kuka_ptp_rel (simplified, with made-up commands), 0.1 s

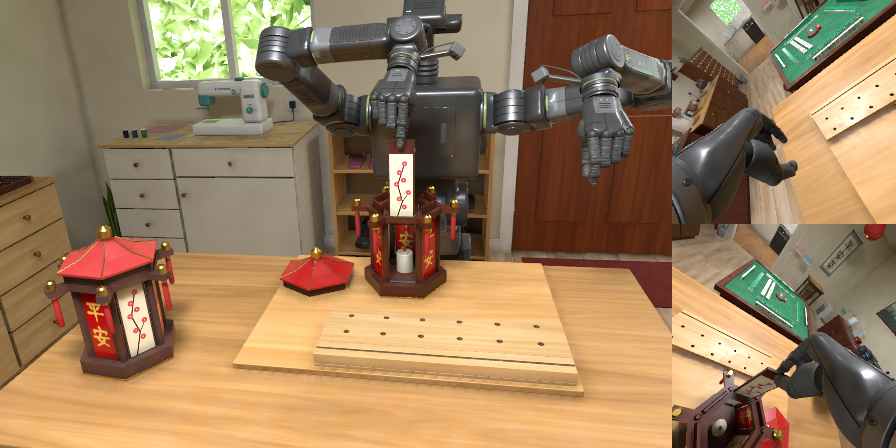R joints 132 20 -93 103 -100 93 -92, 477 -25 350, 14 -4 -99, 98 -14 15, 0, tips 16 39 124, 18 53 126, 6 45 63, -10 43 56, -22 42 51. L joints 127 66 -99 108 81 -75 43, 506 317 290, 6 -1 -100, -100 0 -6, 18, tips 15 -23 124, 15 -70 126, 6 -43 74, -10 -40 66, -22 -39 60. Torso joints 241. Base. Camera 1505 74 589, -91 -21 -37, -20 98 -6

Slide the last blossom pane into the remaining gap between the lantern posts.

R: PTP_REL {A1 -1.44, A2 0.17, A3 -1.12, A4 1.92, A5 -1.71, A6 -0.75, A7 2.06}
L: GRIP(18.4)
